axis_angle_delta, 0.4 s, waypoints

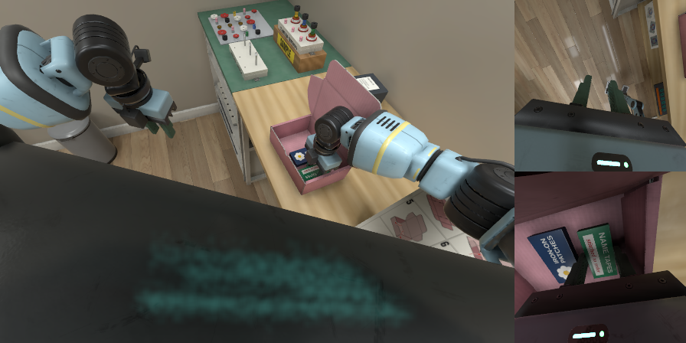R 510 -60 19, 0 0 -100, -79 -61 0, 47. L 381 328 231, 18 5 -98, 2 -100 -5, 32. Base. Head 16 58. Camera 103 18 610, 51 14 -85, 27 -96 0

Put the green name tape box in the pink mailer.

right position: 0.0 0.1 0.0; gripper: 6.2
left position: 0.0 0.0 0.1; rotation: -0.18 -0.98 -0.04 1.0
base: 0.0 0.0 0.0
